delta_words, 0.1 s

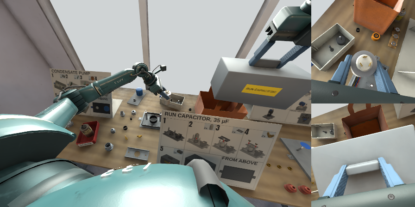R 330 126 307, 7 95 29, 97 0 -24, 59. L 63 379 466, 65 76 6, 9 0 -100, 44. Base. Head 21 44. Camera 1418, 0 69 72, 100 0 0

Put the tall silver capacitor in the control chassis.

R up 1 tipaway 0 close 10 L right 16 up 1 near 2 cw 1 close 10 B499501512
